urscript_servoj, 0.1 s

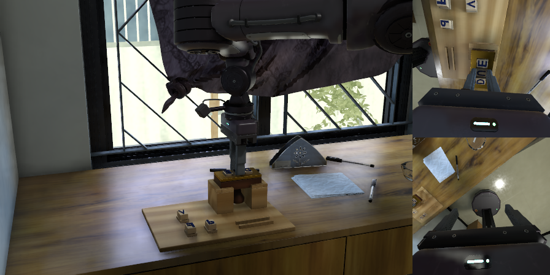R joints 131 2 -103 84 -84 42 169, 441 52 388, 0 0 -100, 0 -100 0, 110. L joints 36 86 -48 92 -78 -4 35, 384 519 106, 0 0 -100, 86 52 0, 24. Torso joints 812. Base. Camera -669 329 491, 93 23 -28, 24 -97 -1
servoj([2.2801, 0.0283, -1.7988, 1.4595, -1.4613, 0.7247, 2.9564]) # right
rq_move(0) # right
servoj([0.6247, 1.5035, -0.8350, 1.6023, -1.3611, -0.0670, 0.6147]) # left
rq_move(200) # left
set_torso([0.812])
set_base([0.000, 0.000, 0.0000])

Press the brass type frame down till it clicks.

servoj([2.2792, 0.0187, -1.8036, 1.4464, -1.4618, 0.7280, 2.9505]) # right
servoj([0.6074, 1.4819, -0.8483, 1.5764, -1.3314, -0.0791, 0.6003]) # left
rq_move(205) # left
set_base([0.000, 0.000, -0.0002])
